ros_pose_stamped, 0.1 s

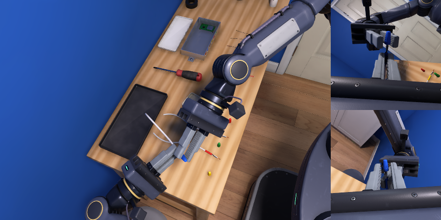R 494 143 240, 17 88 -44, 65 24 72, 18. L 522 139 219, -45 -87 19, -52 9 -85, 5. Camera 391 322 811, 29 -41 -86, -90 -42 -11
right_pose: {position: {x: 0.4942, y: 0.1432, z: 0.2404}, orientation: {x: -0.341, y: -0.778, z: -0.515, w: 0.118}}
right_gripper: {position: 0.0182}
left_pose: {position: {x: 0.5224, y: 0.1388, z: 0.2194}, orientation: {x: 0.016, y: -0.637, z: 0.674, w: 0.374}}
left_gripper: {position: 0.0046}

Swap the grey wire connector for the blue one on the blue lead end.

right_pose: {position: {x: 0.4939, y: 0.1433, z: 0.2405}, orientation: {x: -0.341, y: -0.778, z: -0.514, w: 0.117}}
right_gripper: {position: 0.0237}
left_pose: {position: {x: 0.5222, y: 0.1390, z: 0.2196}, orientation: {x: 0.016, y: -0.637, z: 0.674, w: 0.374}}
left_gripper: {position: 0.0000}
